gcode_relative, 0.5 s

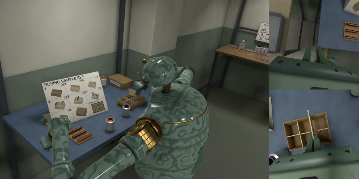R 441 -584 103, 39 -11 -91, -24 -97 1, 2. L 490 298 168, 47 -17 -87, -34 -94 0, 18. Base. Camera -183 949 937, 35 -83 -44, -90 -43 9

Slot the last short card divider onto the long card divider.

T1 G91 G1 X2.3 Y-0.4 Z-8.6 A0.0 B0.0 C0.0 S0.5
